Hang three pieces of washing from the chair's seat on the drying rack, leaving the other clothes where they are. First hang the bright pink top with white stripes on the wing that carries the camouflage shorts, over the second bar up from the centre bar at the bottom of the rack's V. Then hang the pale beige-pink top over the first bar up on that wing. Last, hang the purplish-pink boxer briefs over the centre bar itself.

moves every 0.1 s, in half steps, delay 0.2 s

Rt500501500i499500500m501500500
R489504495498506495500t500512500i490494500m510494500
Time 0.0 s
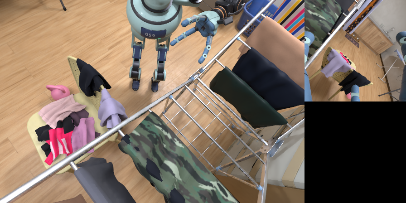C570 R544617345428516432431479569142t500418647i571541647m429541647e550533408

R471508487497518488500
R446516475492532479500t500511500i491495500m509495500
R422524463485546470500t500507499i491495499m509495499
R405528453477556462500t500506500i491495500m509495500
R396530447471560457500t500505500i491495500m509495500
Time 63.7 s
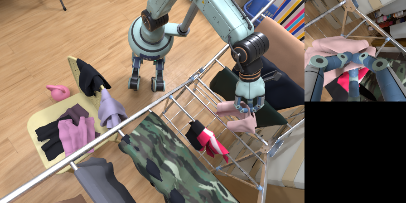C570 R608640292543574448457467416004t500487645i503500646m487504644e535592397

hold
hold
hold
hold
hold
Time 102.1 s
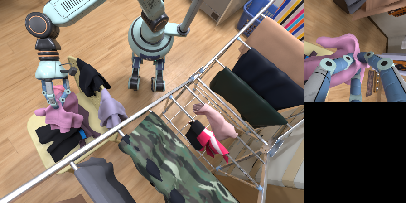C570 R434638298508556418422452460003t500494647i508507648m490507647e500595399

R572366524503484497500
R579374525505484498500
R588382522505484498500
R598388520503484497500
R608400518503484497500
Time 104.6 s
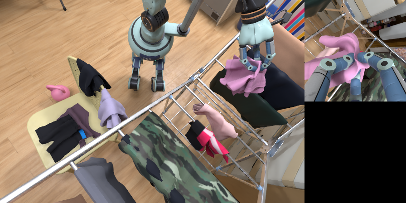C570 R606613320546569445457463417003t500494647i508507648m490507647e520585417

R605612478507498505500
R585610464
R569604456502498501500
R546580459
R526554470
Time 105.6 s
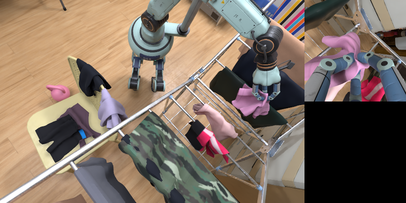C570 R635648309544574450460466415003t500494647i508507648m490507647e543594398

hold
hold
hold
hold
hold
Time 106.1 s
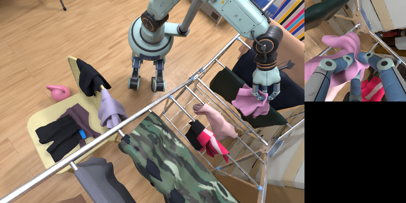C570 R635648309544574450460466415003t500494647i508507648m490507647e543594398

hold
hold
hold
hold
hold
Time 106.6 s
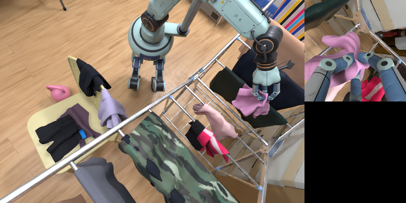C570 R635648309544574450460466415003t500494647i508507648m490507647e543594398

hold
hold
hold
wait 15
R500502500502494501500
R502506501502486501500
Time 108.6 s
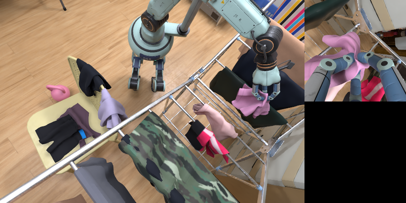C570 R635648309544574450460466415003t500494647i508507648m490507647e543594398

R502508501500482500500
R501508503500482500500
R502508501501480498500
R502510501503480499500
R502514501502482501500
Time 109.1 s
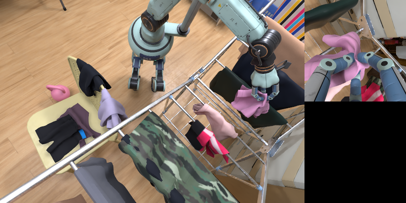C570 R636650310551575458474467409003t500494647i508508648m490507647e543594397

R502516501500486500500
R500518500
R500520500502498501500
R501522503
R502524501
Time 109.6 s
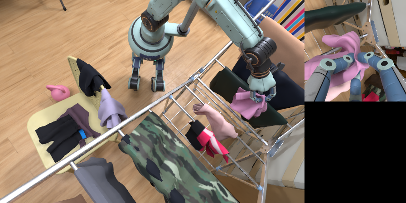C570 R636655310555576464483468407003t500494647i508508648m490507647e543595395

R501524503499500502500
R502524501
R503526503
R505526504502500501500
R507526505
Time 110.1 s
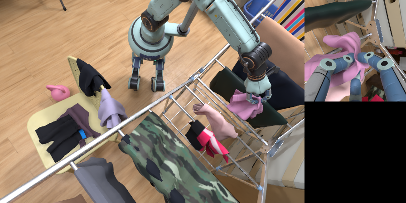C570 R637662310554576464484467407003t500494647i508508648m490507647e544596394

R506526507
R502516505
hold
R500500500
hold
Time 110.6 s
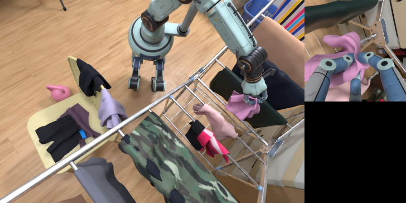C570 R638667311554576465484468407003t500494647i508508648m490507647e545597393

hold
hold
hold
hold
hold
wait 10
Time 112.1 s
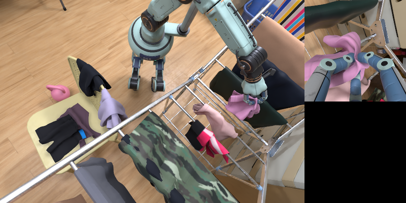C570 R638667311554576465484468407003t500494647i508508648m490507647e545597393

hold
hold
hold
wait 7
R494508493499508502500
R488518486501516503500
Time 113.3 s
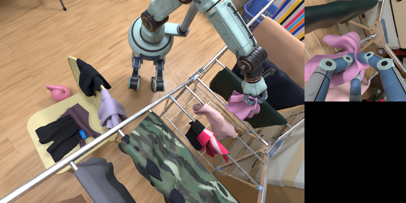C570 R638667311554576465484468407003t500494647i508508648m490507647e545597393

R489524485501516503500
R491526485501516503500
R494530489501514503500
R498536490501514503500
R499540491501512503500
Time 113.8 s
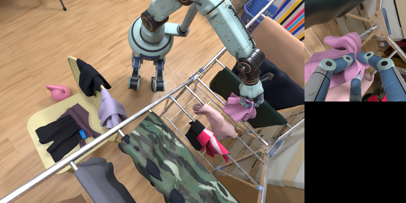C570 R636672308548578459474469409003t500494647i508508648m490507647e547597392

R501542494503510503500
R502542496503506503500
R503536497501504503500
R501536498501504503500
R501532498501502503500
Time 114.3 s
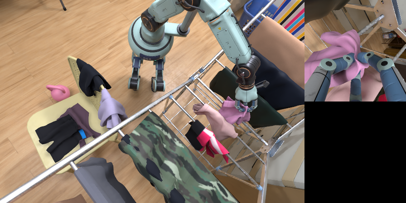C570 R636683306542580457466470411003t500495647i509508648m490507647e552601388

R502530501
R504528502502502501500
R502516501
hold
hold
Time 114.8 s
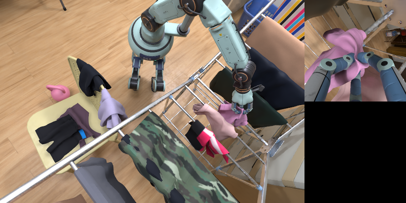C570 R636692306540581457464471411003t500495647i509508648m490507647e554604386

hold
hold
hold
hold
hold
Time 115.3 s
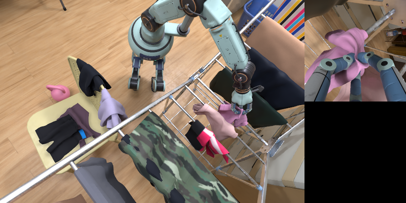C570 R636692306540581457464471411003t500495647i508508648m490507647e554604386

hold
hold
hold
hold
hold
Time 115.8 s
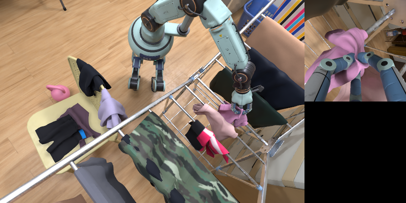C570 R636692306540581457464471411003t500495647i508508648m490507647e554604386

hold
hold
hold
hold
R501512503
R503522503501498503500
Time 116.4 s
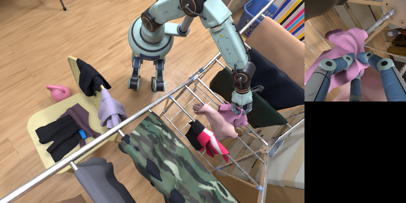C570 R636692306540581457464471411003t500495647i508508648m490507647e554604386

R503526503
R503524503
R501514503
hold
hold
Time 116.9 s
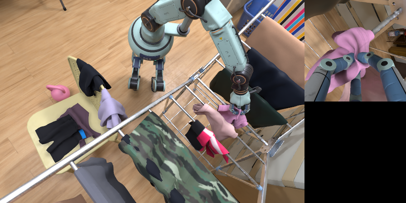C570 R637697307540582458465471411003t500495647i508508648m490507647e556605385

hold
hold
hold
hold
hold
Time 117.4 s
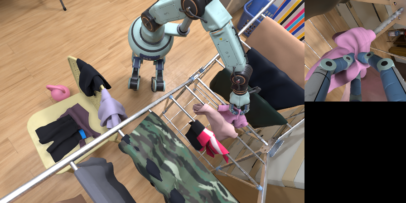C570 R637698307540582458465471411003t500495647i508508648m490507647e556605385

hold
hold
hold
hold
hold
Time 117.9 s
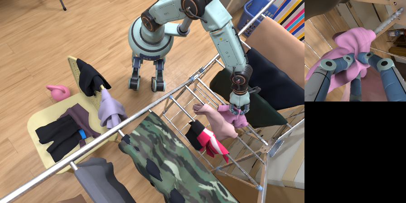C570 R637698307540582458465471411003t500495647i508508648m490507647e556605385

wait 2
Rt500528480
Rt500520486i474482478m526484479
Rt500498496i495494492m506495493
Rt500483499i514505498m488506499
Rt500478500i518508499m483509500
Rt500475501i521511501m481511501
Rt500487500i511506501m489506500
Rt500496500i504502500m497502500
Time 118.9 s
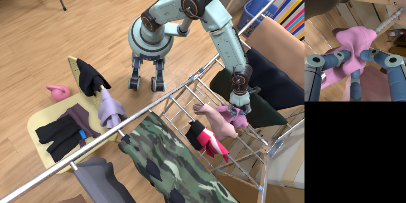C570 R637698307539582458465471411038t500473647i523513646m476514647e556605385

Ri499500500
Rm501499500
Rm501499500
hold
hold
